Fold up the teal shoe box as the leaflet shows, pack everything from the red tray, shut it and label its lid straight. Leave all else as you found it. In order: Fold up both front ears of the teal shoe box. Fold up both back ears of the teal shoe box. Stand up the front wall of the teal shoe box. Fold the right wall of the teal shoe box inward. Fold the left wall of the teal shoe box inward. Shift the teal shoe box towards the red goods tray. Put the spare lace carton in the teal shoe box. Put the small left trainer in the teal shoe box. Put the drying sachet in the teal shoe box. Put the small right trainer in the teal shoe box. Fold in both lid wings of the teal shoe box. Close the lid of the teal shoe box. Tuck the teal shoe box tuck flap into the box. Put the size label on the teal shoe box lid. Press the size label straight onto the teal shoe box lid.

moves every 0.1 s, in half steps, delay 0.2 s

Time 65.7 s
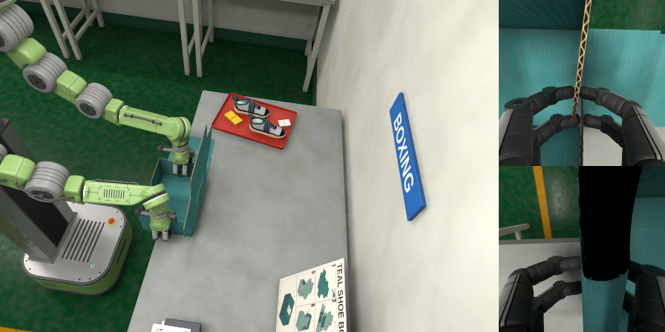C554 R448797390502600501512499599005t518494627i518515628m482515629r482494629e372719389 L458789455501600500511500599003t518502638i518484637m482491630r482510630e383717473

L502484500t500518495i500488496m500482500r500518500
L502466500t500515497i500489498m500485502r500515502
L502436504i500494498m500491500r500508500
L498414508500500502500t500505499i500498499m500498500r500502500
L491418524502498500500t500501499r500499499
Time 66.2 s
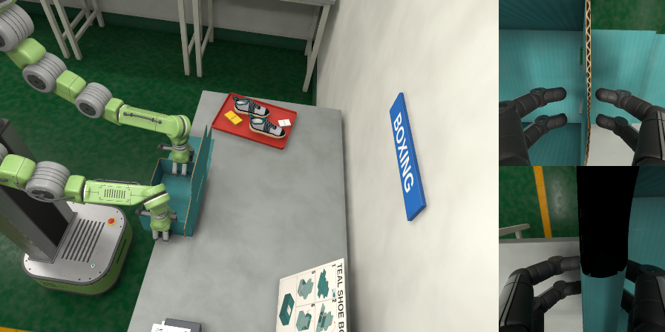C554 R449797390502600500511499599005t518495627i518515628m482515629r482495629e372719389 L458785455502600500511500599038t518526632i518472631m482472631r482529631e383716473

L477440545502494498500
L462470569502490496500m500501500
L450492589504488494500
L445506599504486492500
L445510597504484492500
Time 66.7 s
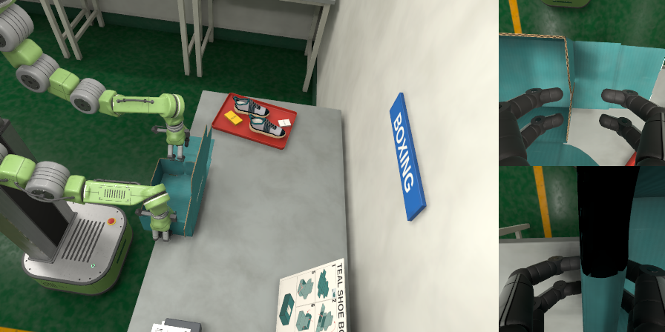C554 R449797390502600500511499599005t518495627i518515628m482515629r482495629e372719389 L453768464504600501508499600044t518530631i518470630m482469631r482531631e376716478

L444524589504480492500
L446542577502476494500
L446564565500472496500
L447578557500468498500
L447586553500464498500
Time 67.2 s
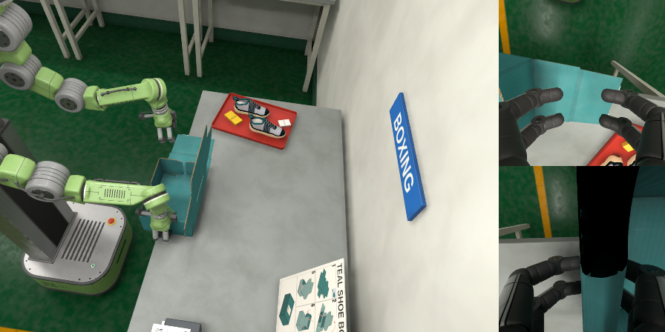C554 R449797390502600500511499599005t518495627i518515628m482515629r482495629e372719388 L439773488512599504491497600044t518530631i518470630m482470631r482531631e356725486

L449586551498464496500
L457582543502468492500
L467580535506472488500
L483574522511476480500
L494572512517478474500
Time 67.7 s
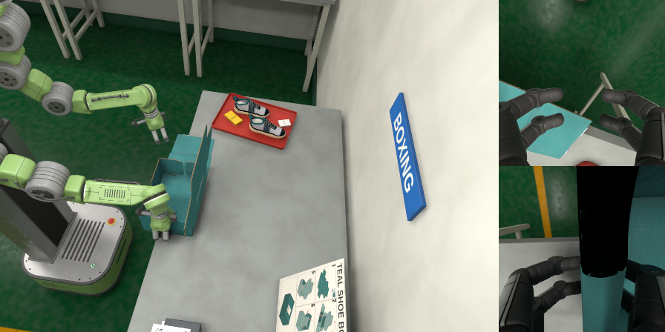C554 R449797390502600500511499599005t518495627i518515628m482515629r482495629e372719388 L426794502514599506461500592044t518530631i518470630m482470631r482531631e341732488

L500570506519482469500
L504570504519482469500
L506568506519482469500
L510564504519484471500
L528544497511490480500
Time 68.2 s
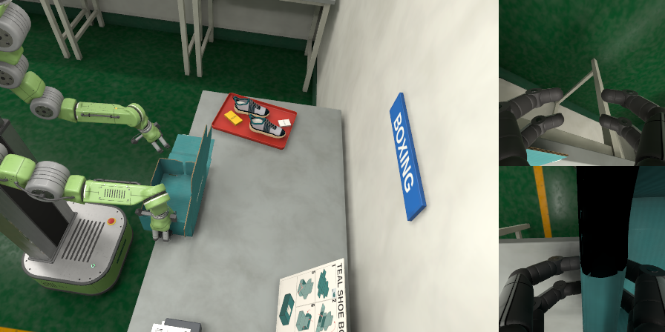C554 R449797390502600500511499599005t518495627i518515628m482515629r482495629e372719389 L424815508534591526442499582044t518530631i518470630m482470631r482530631e329737486

L548522493506496490500
L558508490502498496500
L552498491
L534464493
L512432494
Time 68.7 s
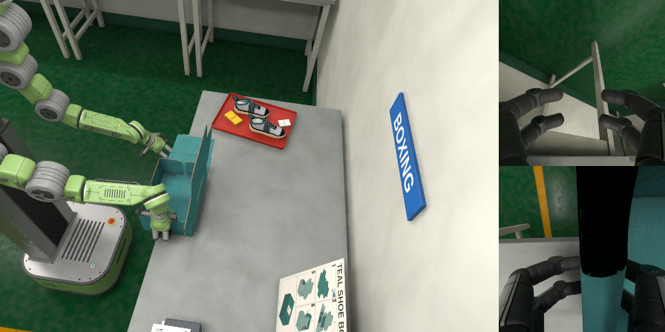C554 R449797390502600500511499599005t518495627i518515628m482515629r482495629e372719389 L432823508542584535437500577044t518530631i518470630m482470631r482530631e336739486

L500414492
L500412488
L503412480500504504500
L505414474498510508500
L509418470496516512500
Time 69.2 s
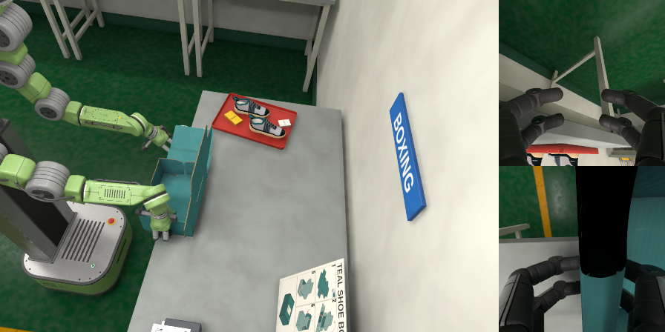C554 R449797390502600501512499599005t518495627i518515628m482515629r482495629e373719388 L436804505542584535437500578044t518530631i518470630m482470631r482530631e334736486

L513426468496520516500
L519438467495524520500
L523448467493528522500e550488499
L525454467493532524500e556486499
L527452465493532524500e564482498
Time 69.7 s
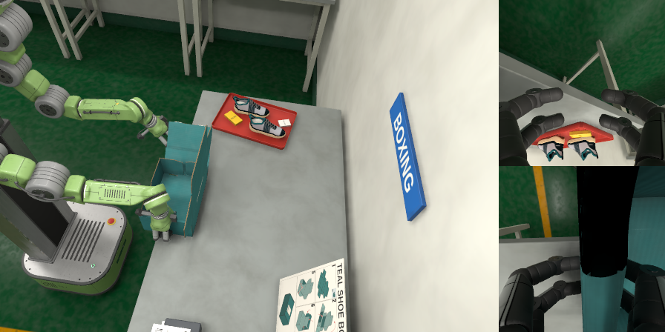C554 R449797390502600501512499599005t518495627i518515628m482515629r482495629e373719388 L438787498538589526449496586043t518530631i518470630m482470631r482530631e338733486

L531452461493532524500
L533454455493532524500
L537454449493532524500
L537456447493530524500
L537460447493530522500i500499501
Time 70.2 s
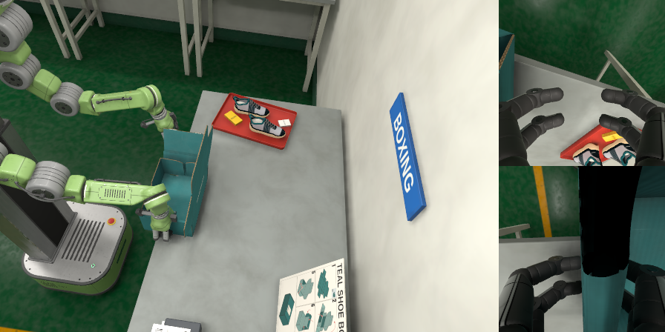C554 R449797390502600500512499599005t518495627i518515628m482515629r482495629e373719389 L445775489524596512477494597043t518530631i518471630m482470631r482530631e354728485

L537464443495528522500
L536472437495526520500
L536482433494522516500i500499500
L522502429496514510500
L506518428498508506500
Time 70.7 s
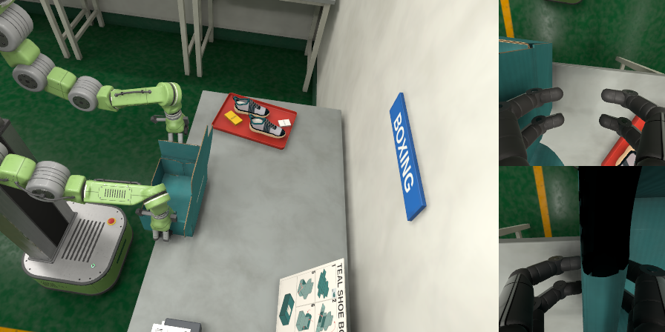C554 R449797390502600500512499599005t518495627i518515628m482515629r482495629e372719389 L455765472504600502507498600044t518530631i518470631m482470631r482530631e379713480

L496536432
L494548438i500498500
L493564450
L495572464
L495582480i500497501m500497501
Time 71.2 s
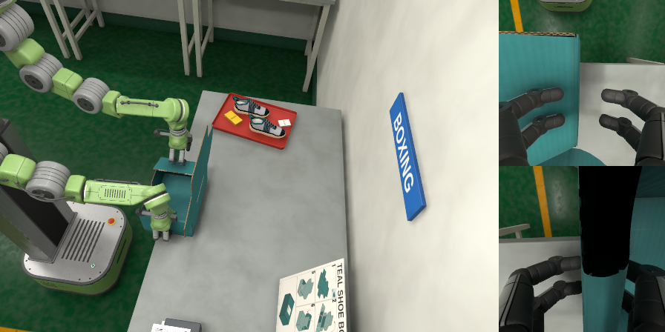C554 R449797390502600500512499599005t518495627i518515628m482515629r482495629e372719389 L456773455500600500512500599042t518530631i518471630m482472630r482530631e382713473

L498582492
L498568498m500498502
L500548502
L500528502
hold
